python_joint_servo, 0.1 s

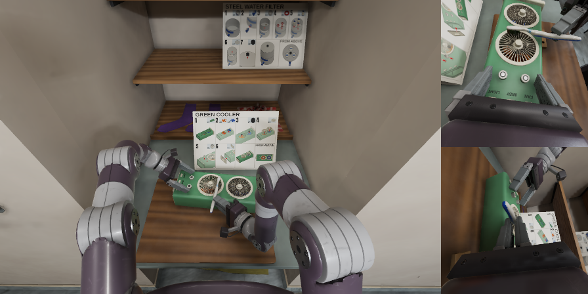R joints -13 34 61 96 -29 -87 92, 442 11 122, 72 66 -21, 24 5 97, 10. L joints 13 67 8 61 -132 -73 -136, 551 138 111, -8 -75 -66, -99 11 0, 90. Torso joints 756. Base. Camera 23 0 816, 72 0 -69, 0 -100 0
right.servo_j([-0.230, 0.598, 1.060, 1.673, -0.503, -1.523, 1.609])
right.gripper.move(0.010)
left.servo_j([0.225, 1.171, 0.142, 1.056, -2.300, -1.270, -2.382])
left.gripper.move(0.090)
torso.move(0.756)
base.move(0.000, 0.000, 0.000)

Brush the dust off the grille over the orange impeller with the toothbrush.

right.servo_j([-0.222, 0.597, 1.046, 1.668, -0.505, -1.496, 1.620])
right.gripper.move(0.000)
left.servo_j([0.224, 1.167, 0.151, 1.067, -2.296, -1.251, -2.401])
